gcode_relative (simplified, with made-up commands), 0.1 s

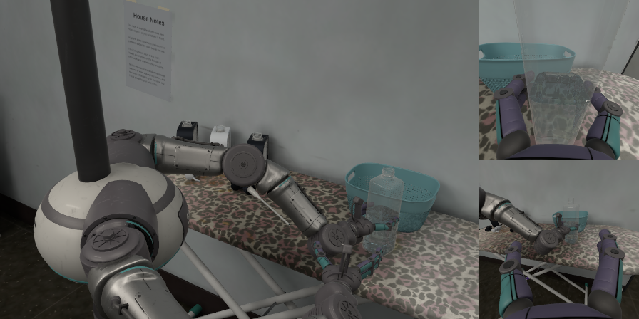R 374 -132 906, 47 88 0, 88 -47 0, 83, tips 0 -50 96, 8 49 97, -8 49 97. L 548 95 820, 88 47 -1, 47 -88 -1, 52, tips 0 32 96, 8 -31 97, -8 -31 97. Camera 87 -763 1385, 16 89 -42, 98 -18 -1

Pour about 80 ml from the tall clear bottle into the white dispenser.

T2 G91 G1 X0.0 Y0.0 Z0.0 A0.0 B0.0 C0.0 S36.6
